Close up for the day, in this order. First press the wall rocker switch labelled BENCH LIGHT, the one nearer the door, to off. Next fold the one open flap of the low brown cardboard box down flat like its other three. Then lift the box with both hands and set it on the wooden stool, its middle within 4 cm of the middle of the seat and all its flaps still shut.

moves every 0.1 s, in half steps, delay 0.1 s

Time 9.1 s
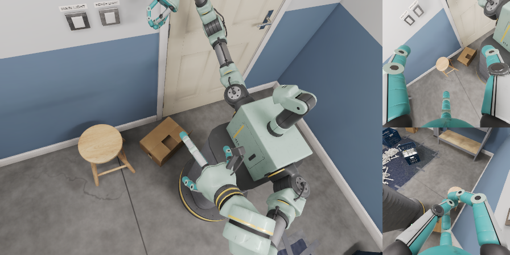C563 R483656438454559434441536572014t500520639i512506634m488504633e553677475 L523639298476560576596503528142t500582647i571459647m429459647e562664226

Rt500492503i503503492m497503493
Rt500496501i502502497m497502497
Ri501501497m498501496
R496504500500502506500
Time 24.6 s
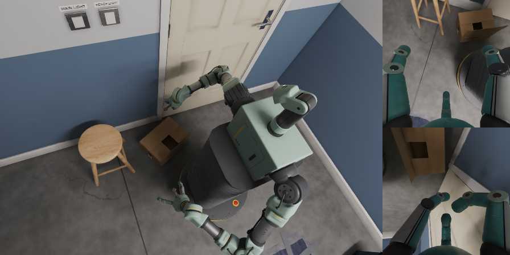C563 R514827453488596526472471592009t500500647i516510608m483509608e586752459 L520818299466583543540472587142t500582647i571459647m429459647e597762233

Re535578419
Re527576414
R503498499502500501500e518572408
R503498499e509568404
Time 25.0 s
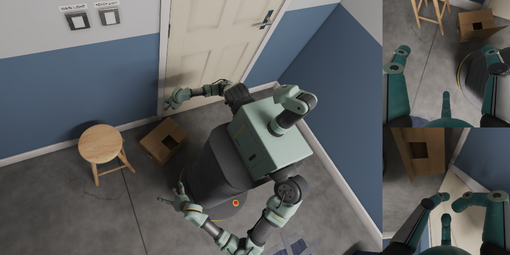C563 R514827453488596526472471592009t500500647i516510608m483509608e591762448 L520818299466583543540472587142t500582647i571459647m429459647e597762233

Re501556414
hold
hold
hold
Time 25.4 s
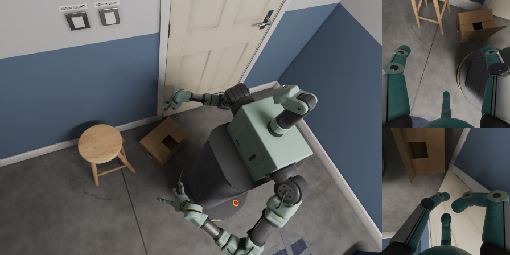C563 R514827453488596526472471592009t500500647i516510608m483509608e592773433 L520818299466583543540472587142t500582647i571459647m429459647e597762233

hold
Ri500500501
Rt500486505i505502511m495503511
Rt500450507i526515530m474515530
Rt500420497i559534529m442534529
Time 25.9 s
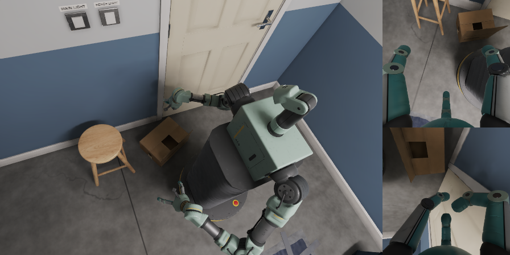C563 R514827453488595527472470591018t500492650i519511615m481511615e592773433 L520818299466583543540472587142t500582647i571459647m429459647e597762233

Rt500415480i567539511m433539511
Rt500438473i554531491m446532491
hold
Rt500488490i512507492m489507492
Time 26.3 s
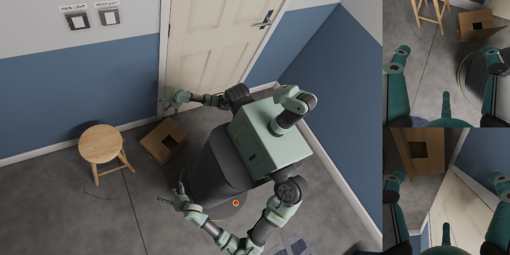C563 R514827453488595527472470591142t500403637i584549636m416549636e592773433 L520818299466583543540472587142t500582647i571459647m429459647e597762233

Ri504502497m496502497
hold
Lt500485506i493503504m507504504
Lt500453511i476512509m523513509
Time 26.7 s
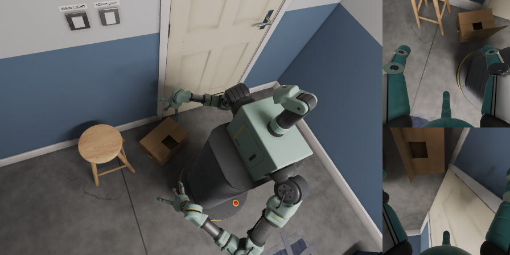C563 R514827453488595527472470591142t500391627i595555629m404555628e592773433 L520818299466583543540472587142t500582647i571459647m429459647e597762233

Lt500423503i456522510m542525510
Lt500407481i450525505m548528505
Lt500430474m535521501
hold
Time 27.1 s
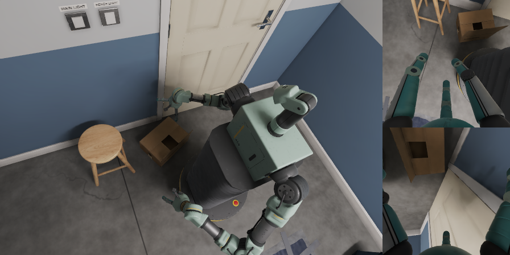C563 R514827453488595527472470591142t500391627i595555629m404555628e592773433 L520818299466583543540472587034t500491647i527481657m471484657e597762233

hold
Lt500495496i496502499m504503499
hold
R503500499e499508493 L503502499
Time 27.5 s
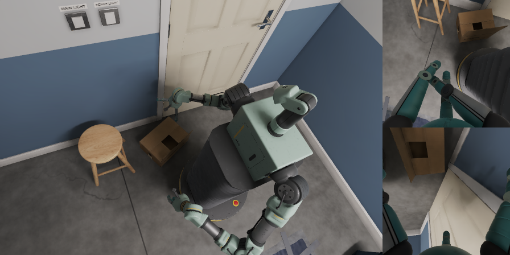C563 R514827453488595527472470591142t500391627i595555629m404555628e592773433 L520818299466583543540472587031t500468631i515487655m483491656e597762233

R503508499e499514493 L503508499i499500500e500510500
R503516499e498522495 L503518499e500520500
R502526501e498530499 L500526500e500528500
R500534500e497538501 L500534500e498538499
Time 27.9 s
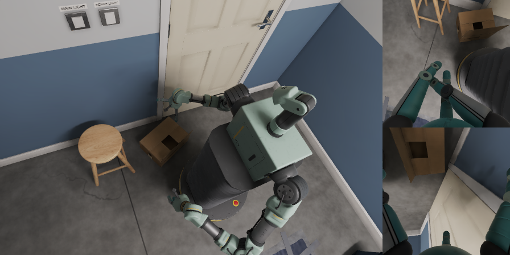C563 R514829453488595527472470591142t500391627i595555629m404555628e592775432 L520820299466583543540472587030t500466630i513487655m484492655e598764233

R500542500e497546501 L500540500e498544499
R501548498e498550499 L503548499e500548500
R503556499e499550497 L503556499e501552503
R503554499e499550497 L503554499e501550503
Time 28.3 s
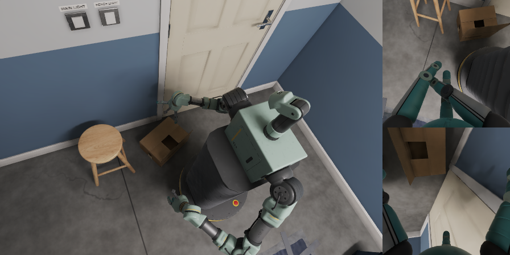C563 R514837453488595527472470591142t500391627i595555629m404555628e592783432 L520828299466583543540472587030t500466630i513487655m484492655e597772233

R502550501e498548499 L502550501e501550503
R502546501e498548499 L500546500e499548502
R502544501e498548499 L500546500e499548502
R503542499e498548499 L500542500e498546499
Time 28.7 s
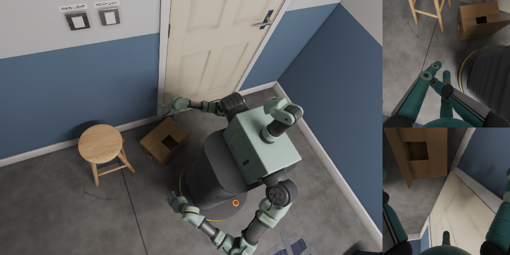C563 R514847453488595527472471591142t500391627i595555629m404555629e592792432 L520838299466583543540472587030t500466630i513487655m484492655e598781234

R503542499e497548501 L502542501e498546499
R502546501e497548501 L502544501e500548500
R502544501e497548501 L503546499e500548500
R500546500e498548499 L503546499e500548500
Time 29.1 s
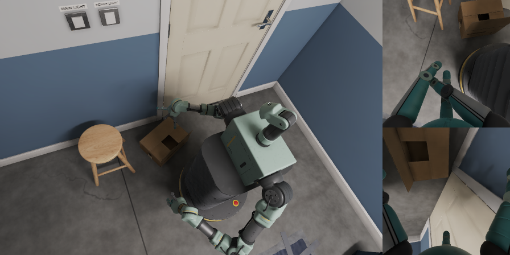C563 R514856453488595527472470591142t500391627i595555629m404555629e592801432 L520847299466583543540472587030t500466630i513487655m484492655e598790234

R501544498e498548499 L501544498e500546500
R501544498e498548499 L500544500e500546500
R502542501e498548499 L500544500e498546499
R502546501e498548499 L502546501e500548500
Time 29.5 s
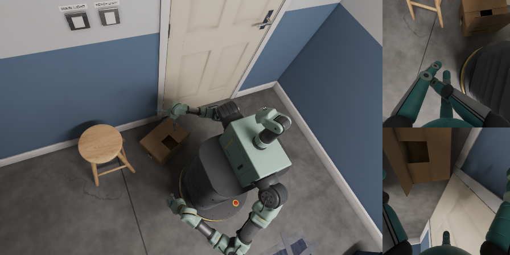C563 R514865453488595527472470591142t500391627i595555629m404555629e592810432 L520856299466583543540472587030t500466630i513487655m484492655e598799234

R502546501e498548499 L502544501e500548500
R501544498e498548499 L502544501e500548500
R501544498e498548499 L500546500e500548500
R500544500e497548501 L501544498e500548500
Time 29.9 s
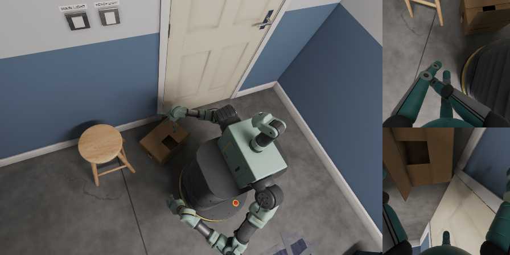C563 R514875453488595527472470591142t500391627i595555629m404555629e592821431 L520866299466583543540472587030t500466630i513487655m484492655e598810234

R502546501e499548502 L503546499e500548500
R502546501e500548500 L502546501e500548500
R503544499e500548500 L502544501e498546499
R500542500e498548499 L500542500e498546499
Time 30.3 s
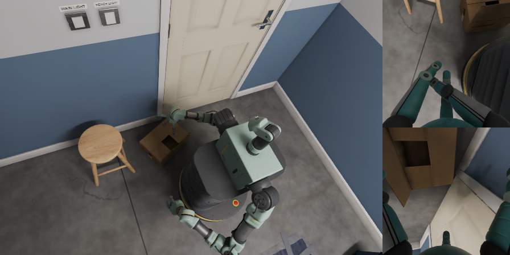C563 R514883453488595527472470591142t500391627i595555629m404555629e592828432 L520874299466583543540472587030t500466630i513487655m484492655e598817234

R500544500e498548499 L501544498e500548500
R500546500e498548499 L501548498e500548500
R503546499e500548500 L502546501e500548500
R503544499e500548500 L502544501e500548500
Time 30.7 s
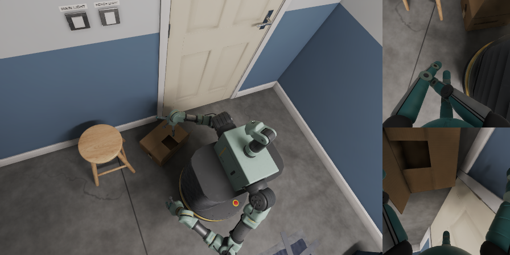C563 R514892453488595527472470591142t500391627i595555629m404555629e592837432 L520883299466583543540472587030t500466630i513487655m484492655e598826234

R502542501e500548500 L502542501e500548500
R500542500e498548499 L500544500e500546500
R500540500e498546499 L500540500e499544497
R500534500e497546501 L500534500e497542497
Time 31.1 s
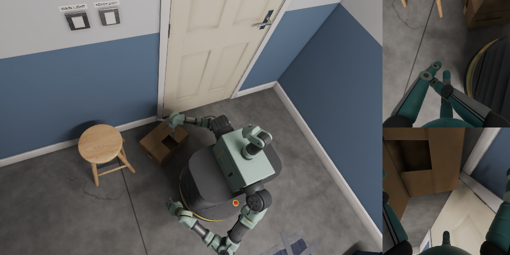C563 R514901453488595527472470591142t500391627i595555629m404555629e592846432 L520892299466583543540472587030t500466630i513487655m484492655e598835234

R500524500e499538502 L501524498e500536496
R500514500e499526502 L501516498e499524497
R501506498
L502502501
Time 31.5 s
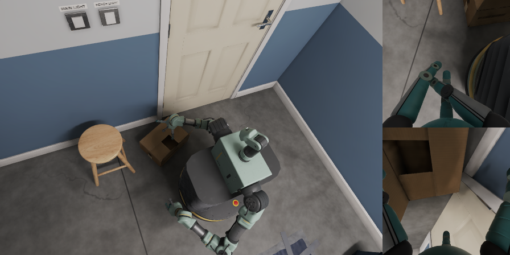C563 R514906453487595527472470591142t500391627i595555629m404555629e592853432 L520897299465583543540472587030t500466630i513487655m484492655e597842233

hold
hold
hold
R500520500
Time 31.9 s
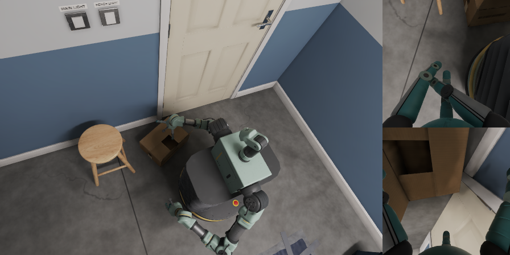C563 R514907453488595527472470591142t500391627i595555629m404555629e592853432 L520898299466583543540472587030t500466630i513487655m484492655e597842233

R498544499
R497576497
R495598496
R494612493
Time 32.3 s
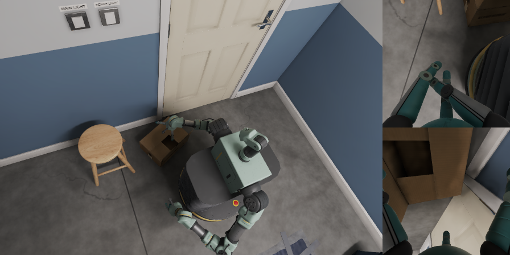C563 R514917453488596527472471591142t500391627i595555629m404555629e590854430 L520898299466583543540472587030t500466630i513487655m484492655e597842233

R494614493
R501610492e471510486
R509602489e473508487
R517586485
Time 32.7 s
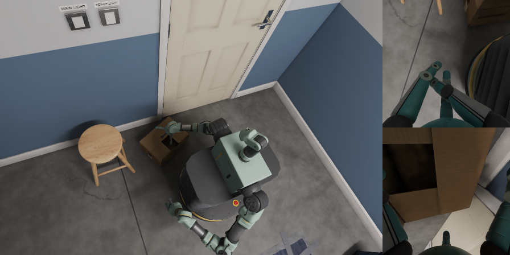C563 R513936452488596527472471592142t500391627i595555629m404555629e586856427 L520898299466583543540472587030t500466630i513487655m484492655e597842233

R524566479
R528540475
R531516472
R532504470500498500500
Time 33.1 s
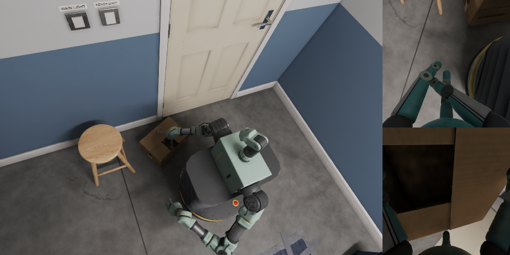C563 R517950448488595527472470591142t500391627i595555629m404555629e584858424 L520898299466583543540472587030t500466630i513487655m484492655e597842233

R533500468
R535498462500496500500
R542498455500496500500
R547498450500496500500
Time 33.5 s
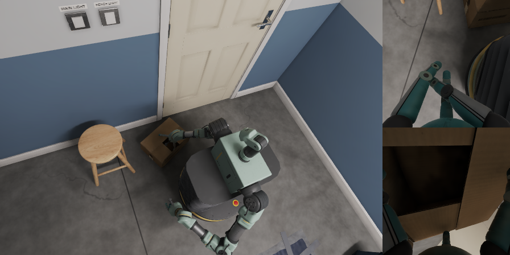C563 R524951441487595527471471591142t500391627i595555629m404555629e593859419 L520898299466583543540472587030t500466630i513487655m484492655e597842233

R550498447500496500500
R553498446500494500500
R553498446t500499499e551494476
R554498447500496500500
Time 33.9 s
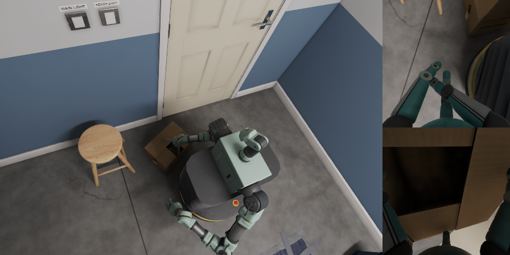C563 R532951432487595527468471590142t500391627i595555629m404555629e600859415 L520898299466583543540472587030t500466630i513487655m484492655e597842233

R552498448500494500500
R544498456t500498499
R533498468
R518498483
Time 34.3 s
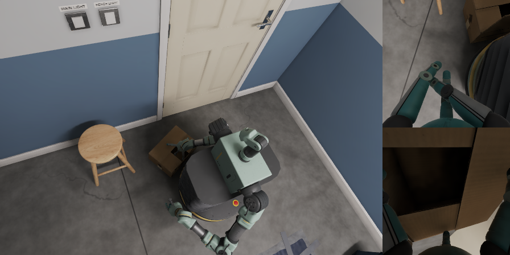C563 R541951422486596526465471589142t500391627i595555629m404555629e609857410 L520898299466583543540472587030t500466630i513487655m484492655e597842233

R508500492t500499499
hold
R501498498500498500500
R500498500
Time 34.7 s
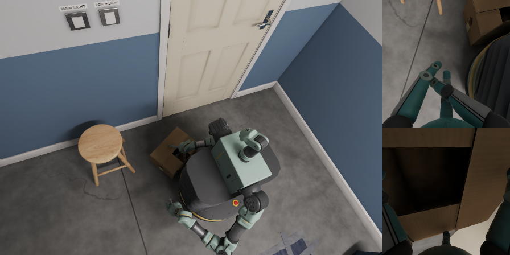C563 R543951420486595526465471589142t500391627i595555629m404555629e611857408 L520898299466583543540472587030t500466630i513487655m484492655e597842233

R498496504
R491488518500502500500
R481470531
R481436535t500500499e508490527
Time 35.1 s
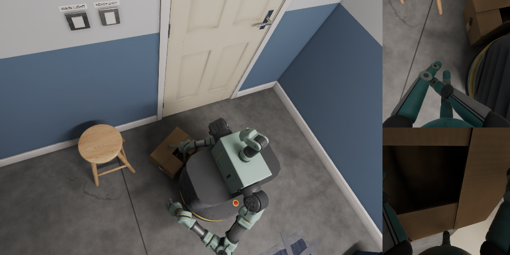C563 R542949422486595526465470589142t500391627i595555629m404555629e611857409 L520898299466583543540472587030t500466630i513487655m484492655e597842233

R493406532t500500499e527482529
R516390535t500500499e549472529
R533390540t500499499e559462529
R549398544e565456531
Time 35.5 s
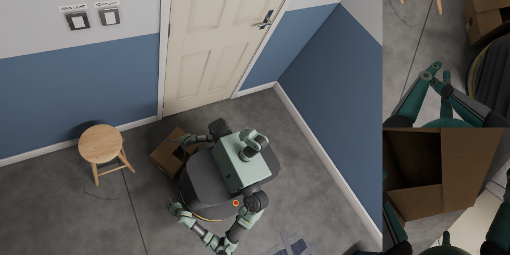C563 R542933428486595526466471589142t500393628i595555629m404555629e615854414 L520898299466583543540472587030t500466630i513487655m484492655e597842233

R553408544e564450533
R555416544e562448534
R556420543e560444533
R565426536e567438526
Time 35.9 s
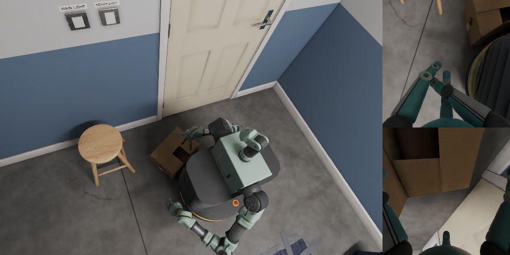C563 R552916436486595526466471589142t500392628i595555629m404555629e627845420 L520898299465583543540472587030t500466630i513487655m484492655e597842233

R580438526e576428514
R596470509e583426493
R598508497
R563550500
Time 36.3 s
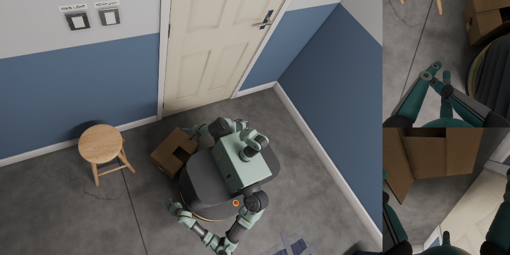C563 R570907440486596526466471589142t500392628i595555629m404555629e644829421 L520898299466583543540472587030t500466630i513487655m484492655e597842233

R514574512
R471562529
R451532540
R440512547
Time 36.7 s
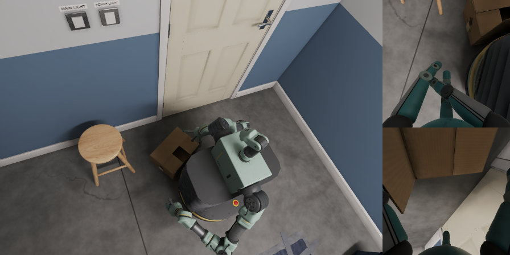C563 R569918443486595526465471589142t500392627i595555629m404555629e642832421 L520898299466583543540472587030t500466630i513487655m484492655e597842233

R436512549
R437522548e438526546
R440532547e436524541
R446544543
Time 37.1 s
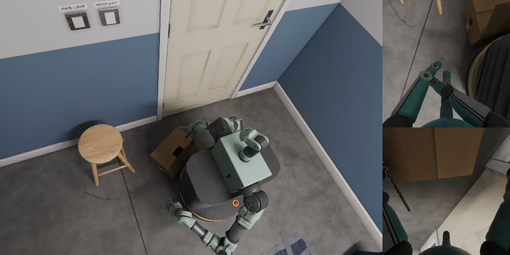C563 R558922452486596526465471589142t500392627i595555629m404555629e632837429 L520898299466583543540472587030t500466630i513487655m484492655e597842233

R452552538
R461560532
R469560524
R481554516
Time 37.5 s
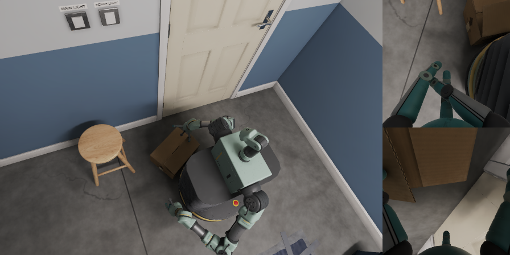C563 R549934460486596526465471589142t500392627i595555629m404555629e617843434 L520898299466583543540472587030t500466630i513487655m484492655e597842233

R487546510
R493536506
R497528503
R500516500
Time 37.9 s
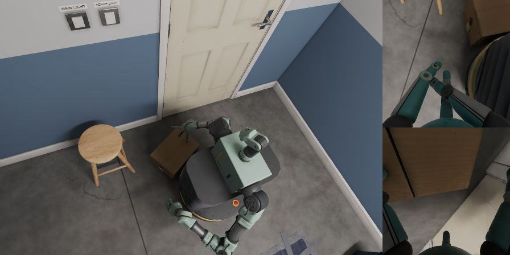C563 R547941461486596526466471589142t500392627i595555629m404555629e613846433 L520898299466583543540472587030t500466630i513487655m484492655e597842233

hold
Rt500499500
hold
hold
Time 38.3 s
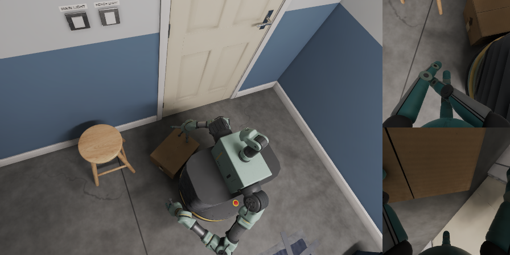C563 R546942461487596524465472590142t500391627i595555629m404555629e611846434 L520898299466583543540472587030t500466630i513487655m484492655e597842233

R503482497
R503462497503502503500t500504504i496498503m504497503
R506450500495512507500t500512510i489494508m512493508
R510456502485522509500i489494508m511494508
